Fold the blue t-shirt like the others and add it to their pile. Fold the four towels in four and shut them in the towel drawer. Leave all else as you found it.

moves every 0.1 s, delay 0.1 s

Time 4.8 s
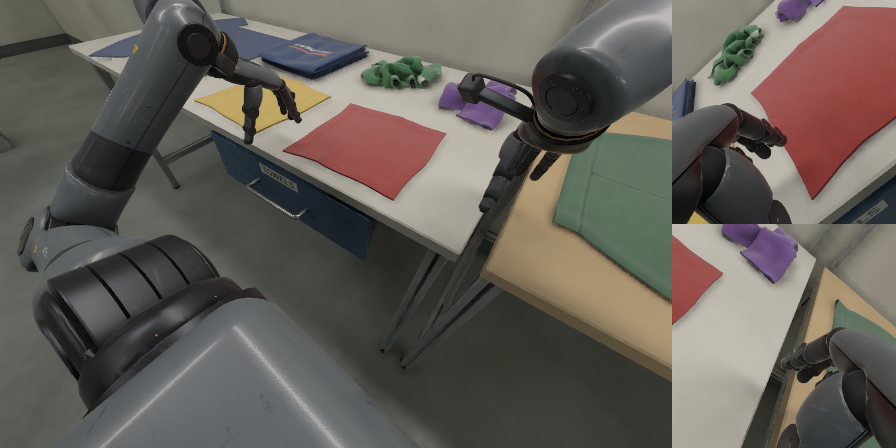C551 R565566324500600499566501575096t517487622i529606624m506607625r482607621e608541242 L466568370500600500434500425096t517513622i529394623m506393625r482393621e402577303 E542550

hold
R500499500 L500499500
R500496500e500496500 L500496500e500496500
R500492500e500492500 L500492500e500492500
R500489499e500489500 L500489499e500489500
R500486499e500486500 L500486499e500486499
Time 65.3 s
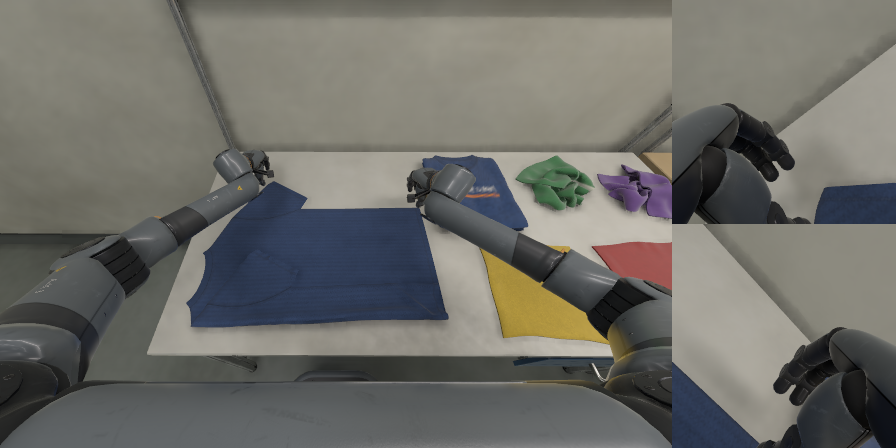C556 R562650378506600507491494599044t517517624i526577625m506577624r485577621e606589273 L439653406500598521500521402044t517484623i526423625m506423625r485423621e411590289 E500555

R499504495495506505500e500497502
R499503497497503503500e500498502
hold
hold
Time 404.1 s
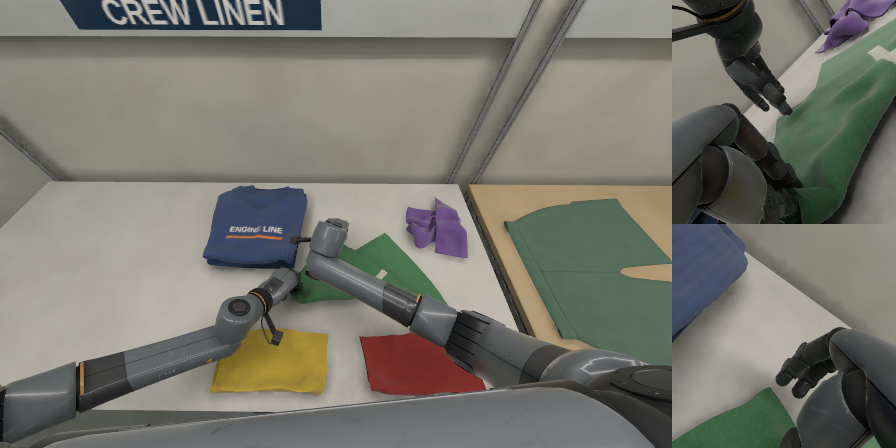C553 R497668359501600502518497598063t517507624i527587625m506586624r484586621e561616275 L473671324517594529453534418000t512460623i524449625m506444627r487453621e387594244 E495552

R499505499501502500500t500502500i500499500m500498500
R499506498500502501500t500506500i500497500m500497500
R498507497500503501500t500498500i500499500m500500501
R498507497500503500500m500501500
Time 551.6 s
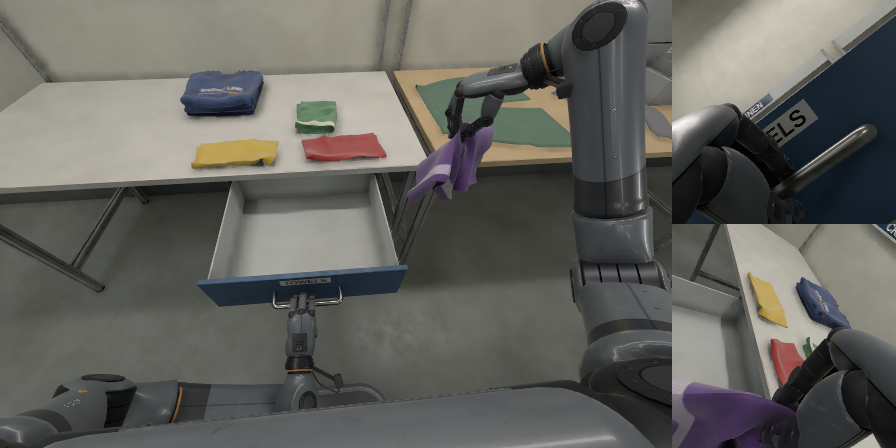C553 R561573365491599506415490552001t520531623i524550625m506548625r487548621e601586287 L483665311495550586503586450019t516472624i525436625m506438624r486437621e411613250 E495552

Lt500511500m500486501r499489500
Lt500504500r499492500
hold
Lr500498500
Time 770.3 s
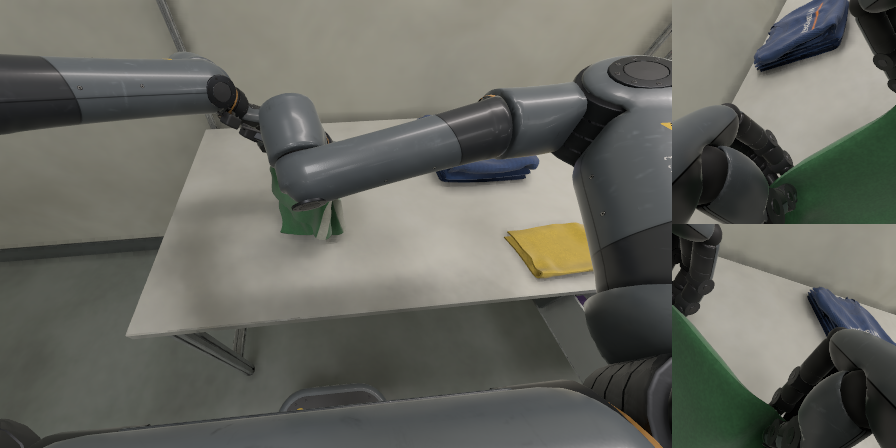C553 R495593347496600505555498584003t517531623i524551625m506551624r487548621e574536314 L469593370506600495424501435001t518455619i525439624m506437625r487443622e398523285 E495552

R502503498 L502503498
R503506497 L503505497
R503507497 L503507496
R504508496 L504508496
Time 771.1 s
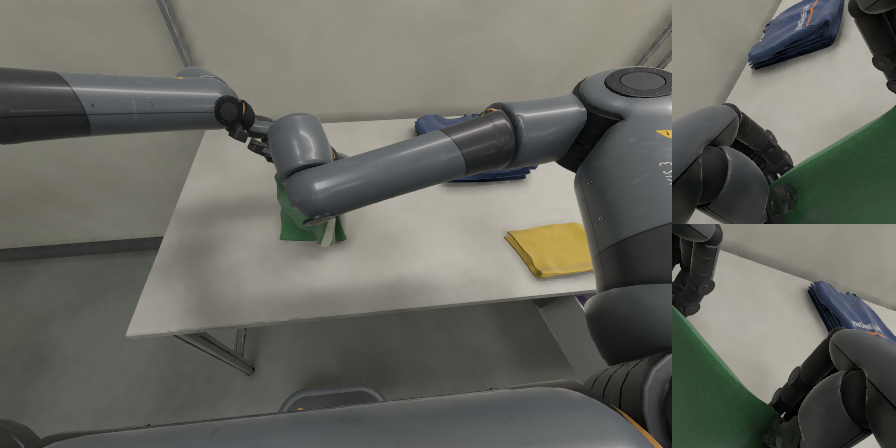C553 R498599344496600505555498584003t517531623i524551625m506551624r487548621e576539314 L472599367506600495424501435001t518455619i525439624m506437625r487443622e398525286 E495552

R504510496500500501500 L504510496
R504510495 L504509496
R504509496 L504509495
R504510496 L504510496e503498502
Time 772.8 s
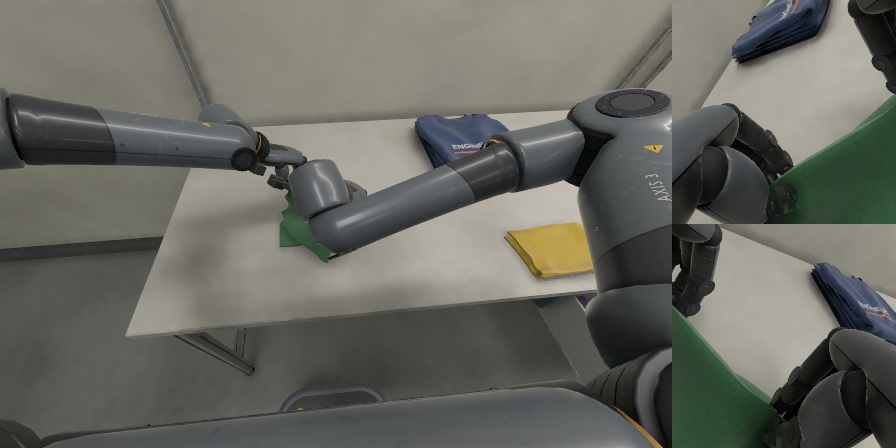C553 R503611340495600505555499584003t517531623i524551625m506551624r487548621e580543313 L476611362506600495424501435001t518455619i525439624m506437625r487443622e400526288 E495552

R500492500500499499500 L500492501499499499500
R500487500499499498500 L500488501499498499500
R500483501499498498500 L500485501499498498500
R501480502498498498500 L500482501499498498500
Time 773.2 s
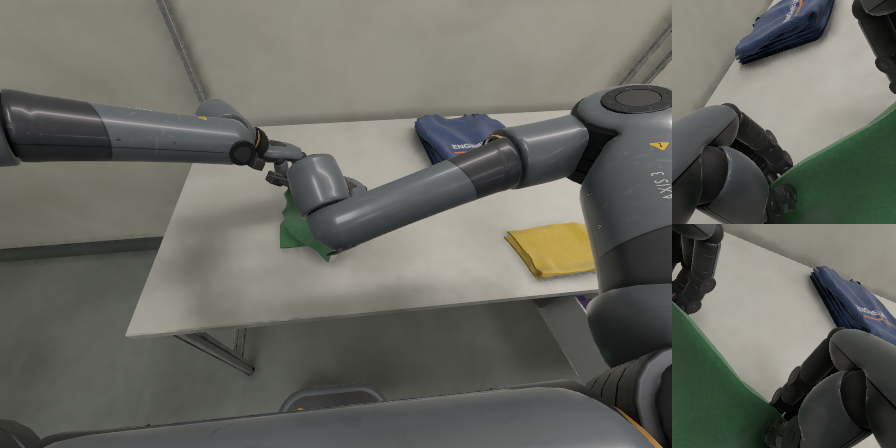C553 R503607340497600504554498584003t517531623i524551625m506551624r487548621e580540313 L476607363507600494426502433001t518455619i525439624m506437625r487443622e399525287 E495552

R502479502498498498500 L500481501498498498500
R502478503498497497500 L501481501498498498500
R502479503498497497500 L501483500498497497500
R503480504498497498500 L500485500498497497500
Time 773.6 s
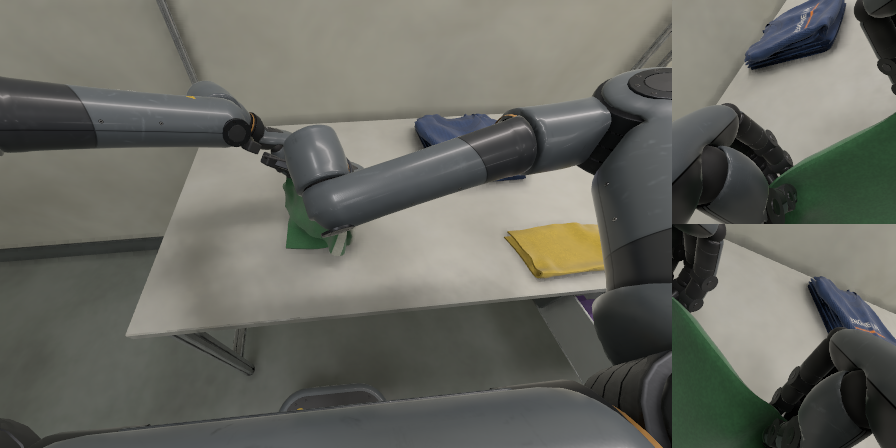C553 R504598341500600501550499586003t517531623i524551625m506551624r487548621e581536312 L477599363511599492428502431001t518455619i525439624m506437625r487443622e398523285 E495552

R503481504498497498500 L500486500498497497500m500516493
R503482504498496496500 L501488500498496497500e500494497
R504483505498494495500 L502490500498495496500
R505483506497493494500 L502492500497493494500
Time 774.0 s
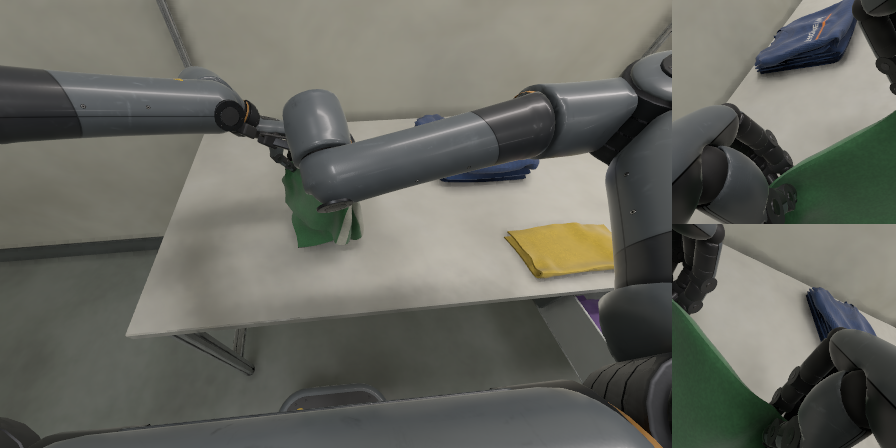C553 R505589343505600498545499589003t517531623i524551625m506551624r487548621e582532310 L477594363516598490432504427001t518455619i525439624m506437625r487443622e397521284 E495552

R506484507497493494500 L503492500497492493500
R507485508497492494500 L504493499497492493500r500502499
R508485509497492493500 L505493499497492493500
R509485509497492493500 L506494499497493494500
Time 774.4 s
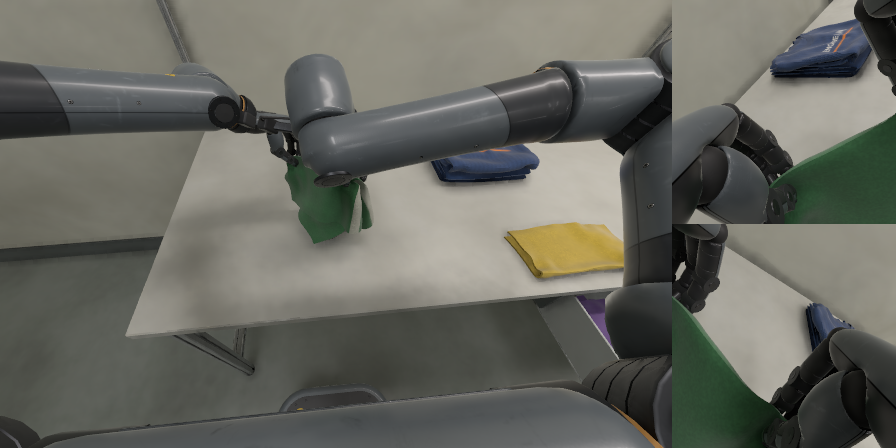C553 R508583346515599494535500594003t517531623i524551625m506551624r487548621e583528309 L479590363527596488442506419001t517455619i525439624m506437625r487443621e396520282 E495552

R509486509497492494500 L507494498497493494500
R509487510497492494500 L507495498497492493500
R509487509497492493500e502490496 L507496499497492493500
R509488509497492493500 L507497499497492493500
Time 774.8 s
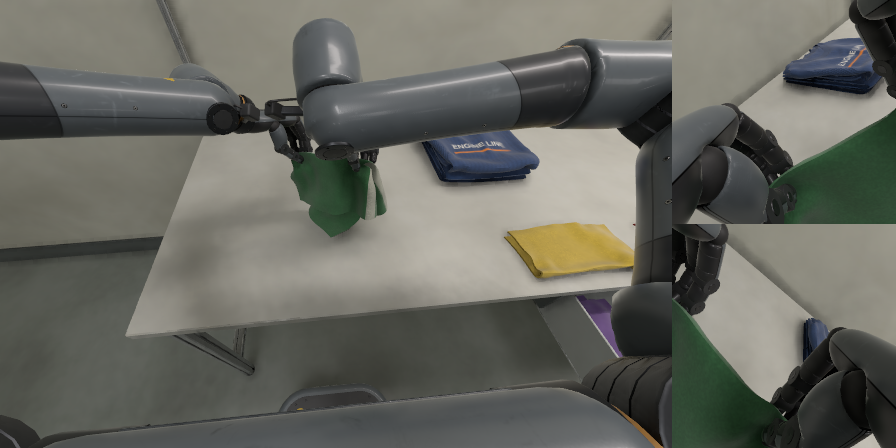C553 R513577350525596492523502597003t518532623i524551625m506551624r487548621e584525308 L482588362538592487452507412001t517455619i525439624m506437625r487443621e396518281 E495552

R508489509497493493500 L507498499497492493500e505490500
R507490508498493493500 L508500500498493493500
R507490508499493492500 L509500501499493492500
R507491508499493492500 L509501500499493492500e503498501
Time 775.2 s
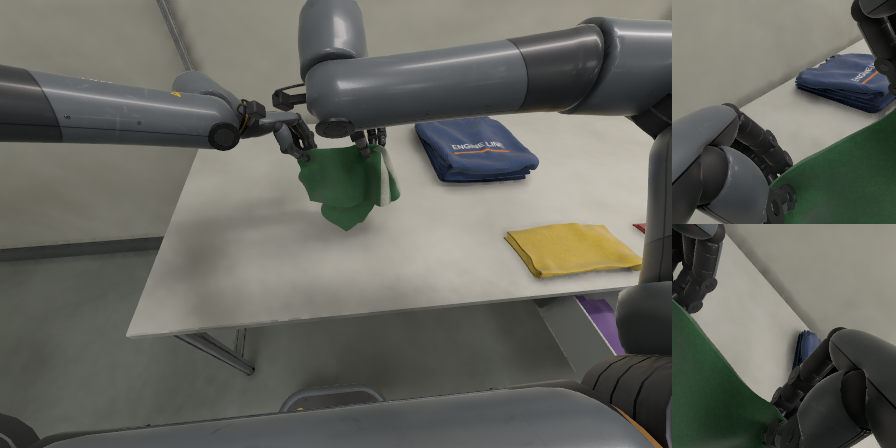C553 R516572354536593492512504599003t518532623i524551625m506551624r487548621e584522307 L486588362548587489464508407000t517455619i525439624m506437626r487443622e399514281 E495552

R506490508499493492500 L510501499498494492500
R506491508499494492500 L510503498498494491500
R506492509499494492500 L510502499499493491500
R506493509499493491500 L510502500499493492500
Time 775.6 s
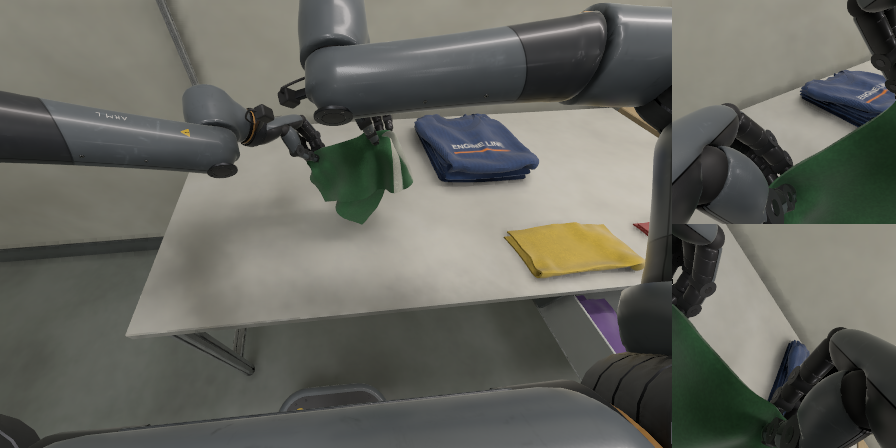C553 R520568358548588494503505600003t518532623i524552625m506551624r487548621e582521307 L491588362560580492474510404000t517455619i525439624m506437626r487443622e393527282 E495552

R505493507499493491500 L510501500499493492500
R505493506499494492500 L511501499499493491500
R504493505499494492500 L510502499499493491500
R502494504499493491500 L508502500500494491500
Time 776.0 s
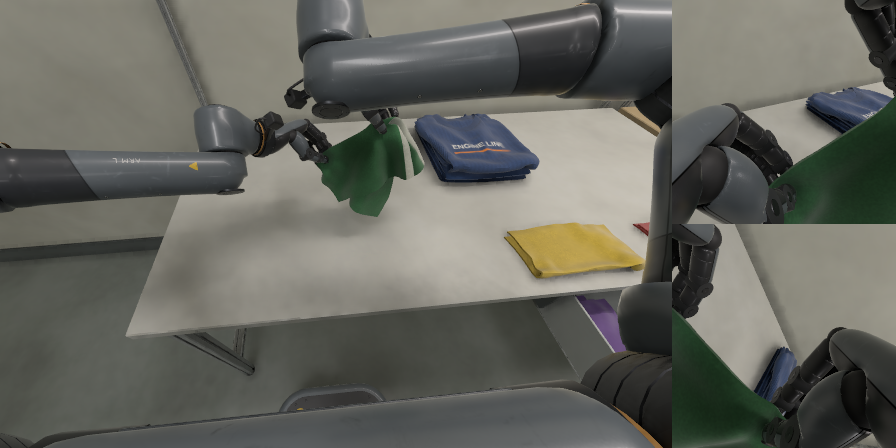C553 R522564361559581498494507600003t518532623i524552625m506551624r487548621e581519307 L496588362570572498486511402000t517455619i525439624m506437626r487443622e390542282 E495552

R500495503499494491500 L508502499500495491500
R499496501500495491500 L507503499500495491500
R497496500501496490500e489489500 L506504498500496490500
R495497500501497490500e485484499 L505505498500497489500
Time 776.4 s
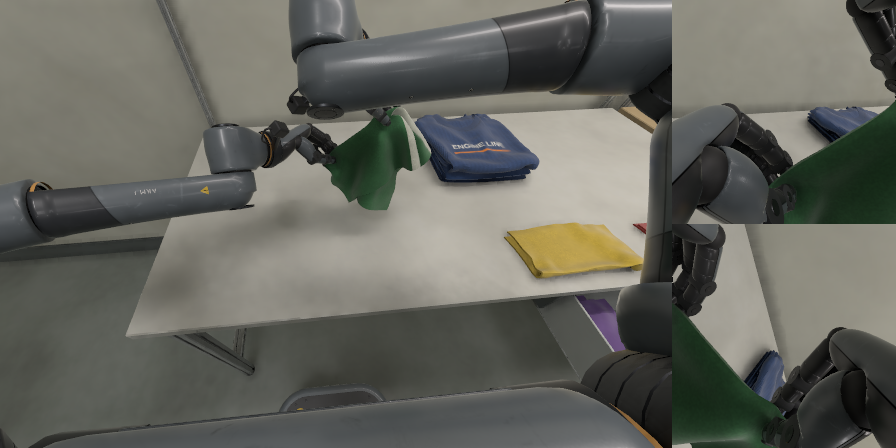C553 R523562363570572503486509599003t519532623i524552625m506551624r487548621e578517307 L500588362578562504495512401000t517455619i525439624m506437626r487443622e389557280 E495552

R494497500500497490500e484488500 L505506498501497489500
R493498500500497491500e485491500 L504506498501497491500
R493498500501497492500e486492500 L504506498501498492500
R495498500501497494500e488492499 L503504498501498493500
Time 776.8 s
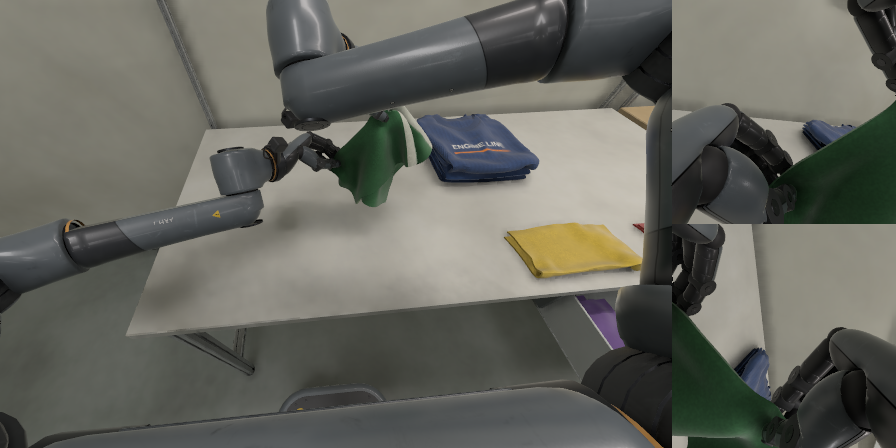C553 R521561363579561507483510598003t519532623i524552625m506551625r487548621e571512307 L502590362586550508502513401000t517455619i525439624m506437626r487443622e390572277 E495552

R497500499500498495500e492492498 L502504498500498495500
R498500499 L501502499500499497500
hold
hold
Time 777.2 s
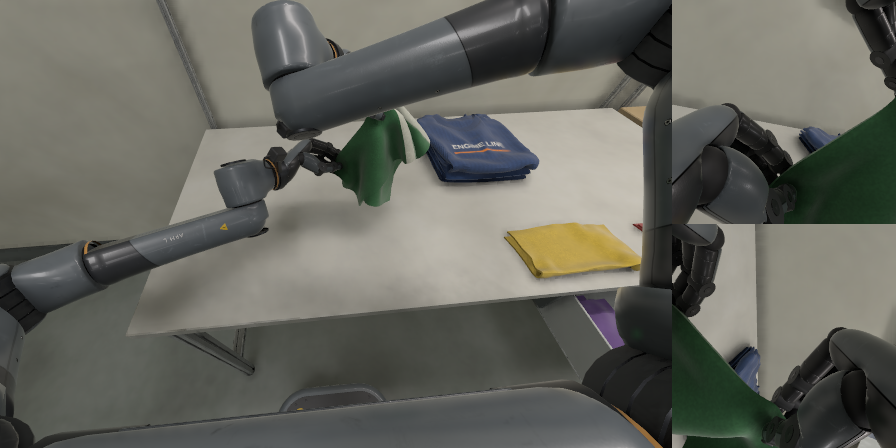C553 R519560363582556509482511598003t519533623i524552625m506551625r487548621e568510307 L502591362589544510505513401000t517455619i525439624m506437626r487443622e391578275 E495552

hold
hold
hold
hold
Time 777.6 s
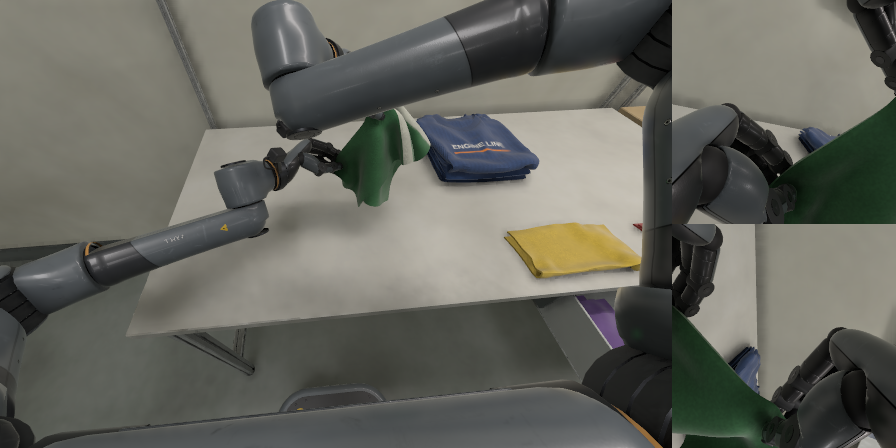C553 R519560363582556509482511598003t519533623i524552625m506551625r487548621e568510307 L502591362589544510505513401000t517455619i525439624m506437626r487443622e391578275 E495552

hold
hold
hold
hold
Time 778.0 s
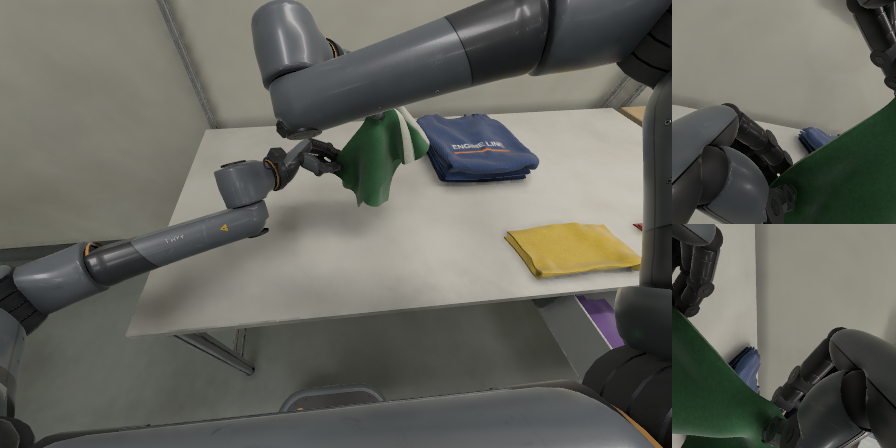C553 R519560363582556509482511598003t519533623i524552625m506551625r487548621e568510307 L502591362589544510505513401000t517455619i525439624m506437626r487443622e391578275 E495552

hold
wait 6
Lt504476487i498521491m500515493r500502500
Lt502492496i499510496m500506496r500495500
Lt500515504i501495500m500494499r499488500
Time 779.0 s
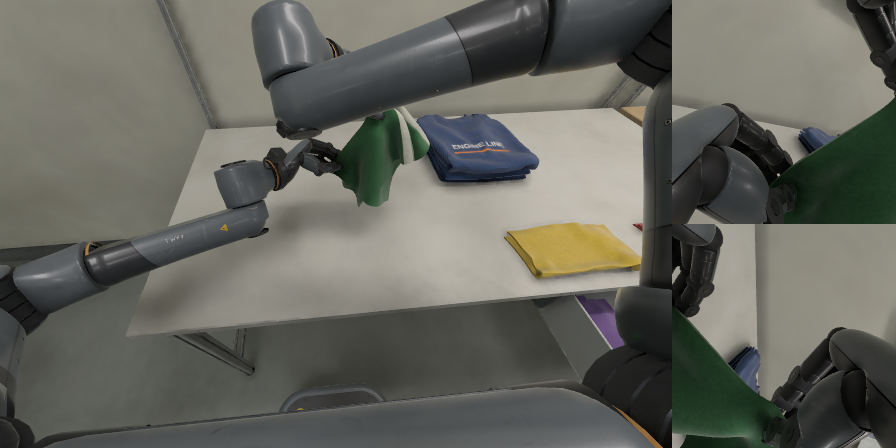C553 R519560363582556509482511598003t519533623i524552625m506551625r487548621e568510307 L502591362589544510505513401000t517455619i525438624m506437626r487442622e391578275 E495552

Lt500526505i501487501m500489499r499484499
Lt499528504i501486500m500489499r499487499
Lt499518502i501490500m500492500
Lt500506500i500497500m500498500
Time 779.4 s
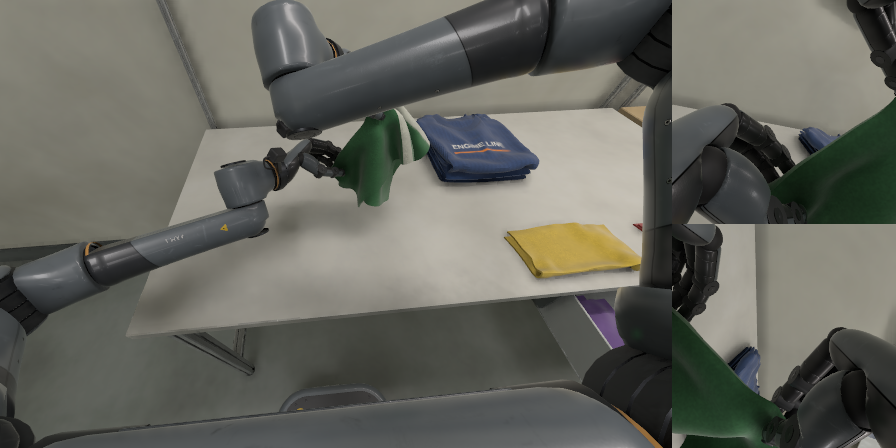C553 R519560363582556509482511598003t519533623i524552625m506551625r487548621e568510307 L502591362589544510505513401038t517480623i526426625m506426625r485426621e391578275 E495552

Lt500499500
Lt500498500i500501500
hold
hold
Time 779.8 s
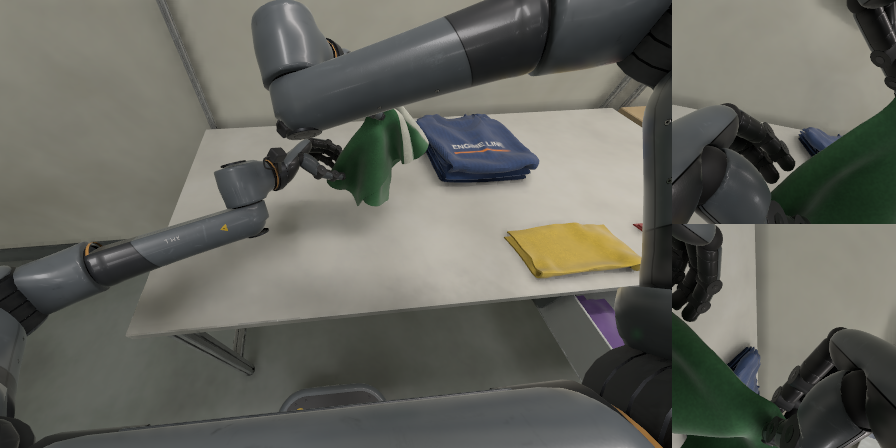C553 R519560363582556509482511598003t519533623i524552625m506551625r487548621e568510307 L502591362589544510505513401040t517482624i526425625m506425625r485425621e391578275 E495552

hold
hold
hold
L501500500
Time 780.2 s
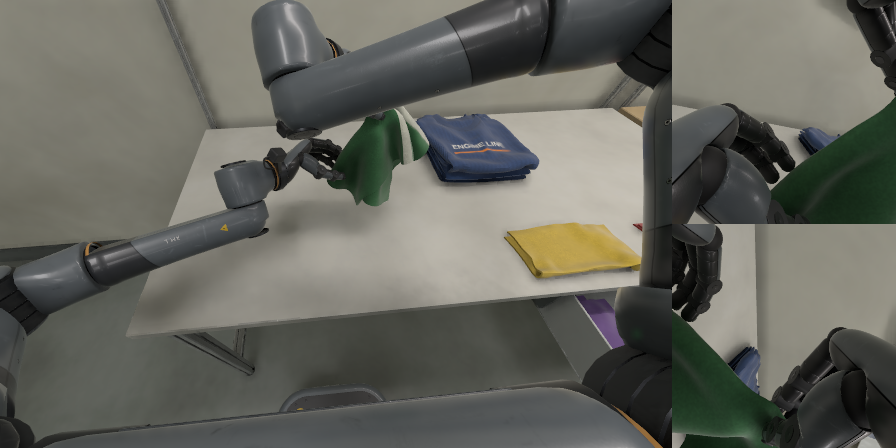C553 R519560363582556509482511598003t519533623i524552625m506551625r487548621e568510307 L502591362589544510505513401040t517481624i526425625m506425625r485425621e391578275 E495552

L502501500
L504502500
L504502500
L504502500
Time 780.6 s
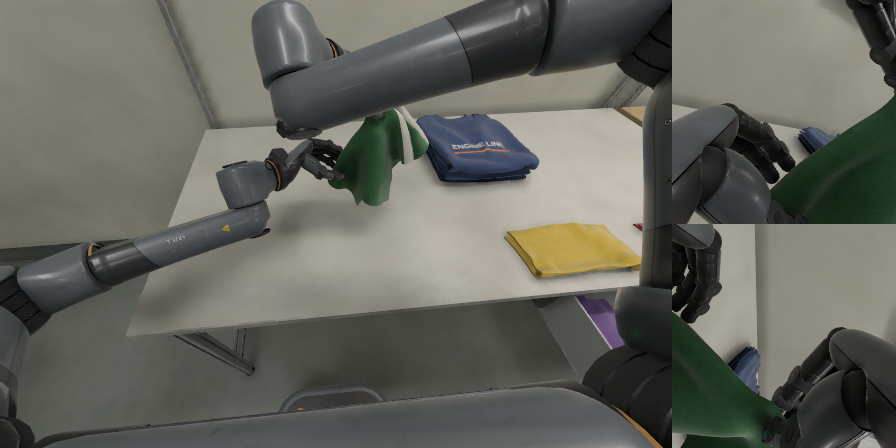C553 R519560363582556509482511598003t519533623i524552625m506551625r487548621e568510307 L503591362589544510505513401040t517481624i526425625m506425625r485425621e392579275 E495552

L504502500
L504502500
L504502500
L503501500
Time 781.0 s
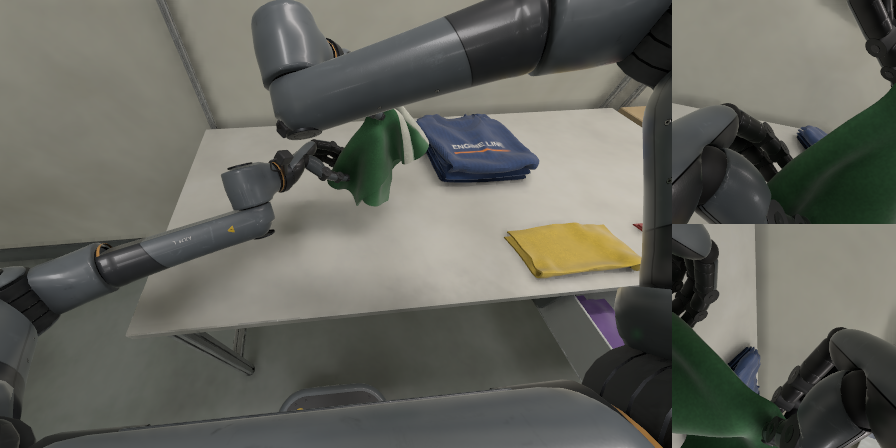C553 R519560363582556509482511598003t519533623i524552625m506551625r487548621e568510307 L505592362589544510505513401040t517481624i526425625m506425625r485425621e394580276 E495552

hold
L500500500
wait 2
L502501500500500499500
L504502500500500498500
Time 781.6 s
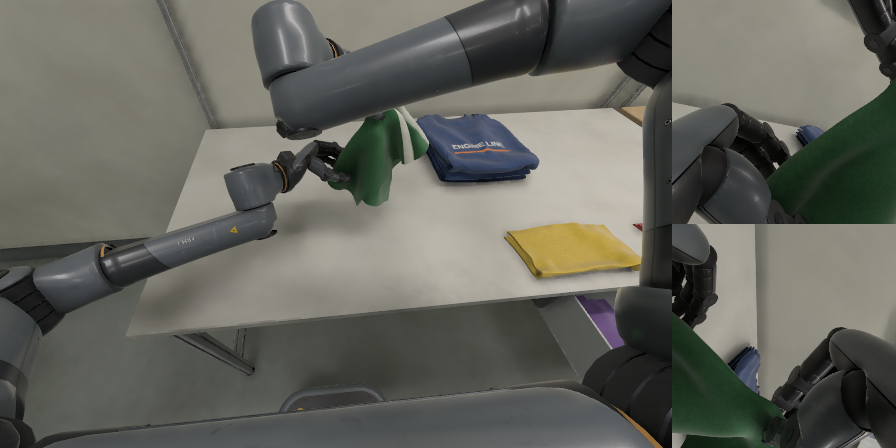C553 R519560363582556509482511598003t519533623i524552626m506551625r487548621e568510307 L505592362589544510505513401040t517481624i526425625m506425625r485425621e394581276 E495552

L506502500500500497500
L507503500500500496500
L508504500500500496500
L510504500501500495500
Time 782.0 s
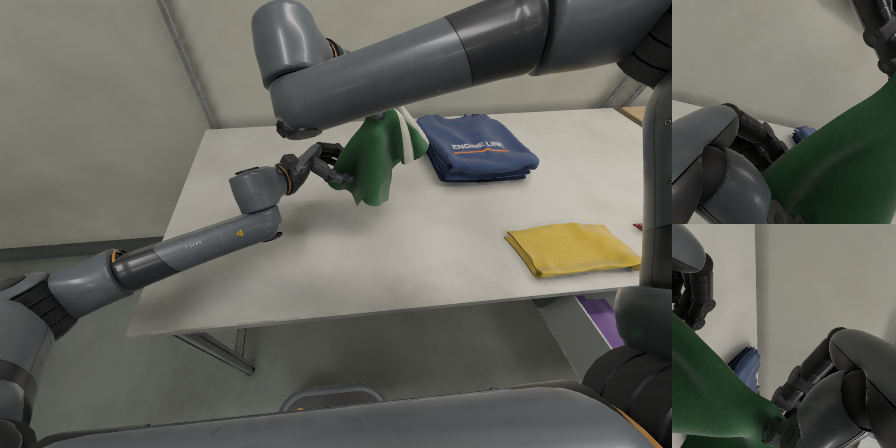C553 R519560363582556509482511598003t519533623i524552626m506551625r487548621e568510307 L508594362591539510505513401040t517481624i526425625m506425625r485425621e398587275 E495552

L511502501501500495500
L510503501500500495500
L510503500501500495500
L509503500501500495500
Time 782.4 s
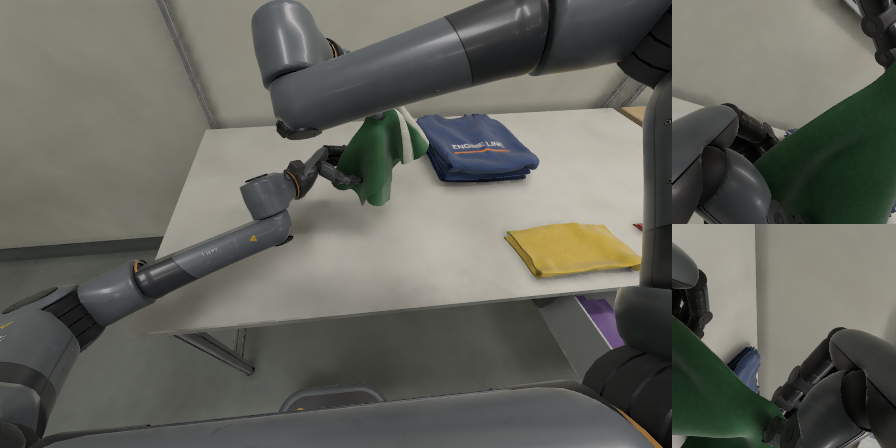C553 R519560363582556509482511598003t519533623i524552626m506551625r487548621e568510307 L512595363594532510506513401040t517481624i526425625m506425625r485425621e403594274 E495552

L509502500500500495500
L508501501500500496500
L507501500501500497500
L505501500501500498500
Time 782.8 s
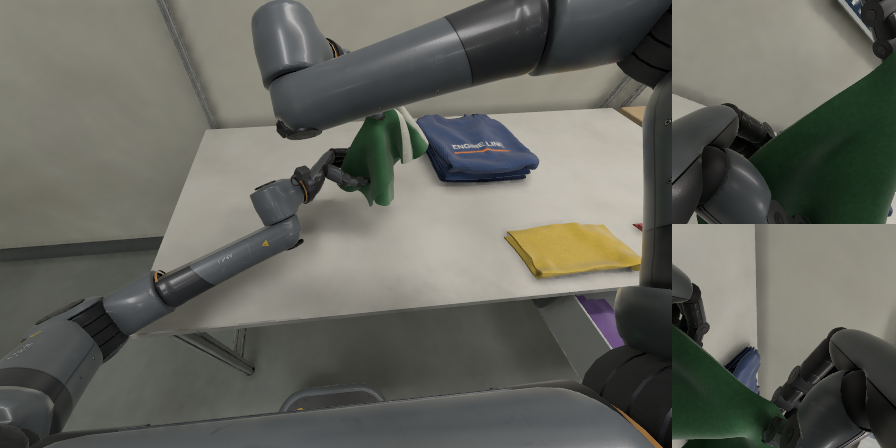C553 R519560363582556509482511598003t519533623i524552626m506551625r487548621e568510307 L516595363596526510507514401040t517481624i526425625m506425625r485425621e408600272 E495552

L502501500500500499500
L501500500
hold
hold
hold
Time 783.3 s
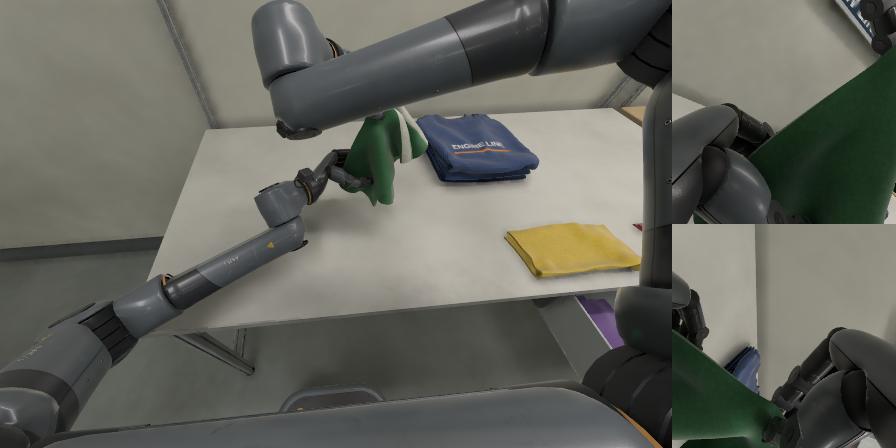C553 R519560363582556509482511598003t519533623i524552626m506551625r487548621e568510307 L517596363596525510507514401040t517481624i526425625m506425625r485425621e409601272 E495552

hold
hold
L495499499500500499500t500504500i500496500m500496500r500496500
L490499499t500509500i501491500m500491500r499491500
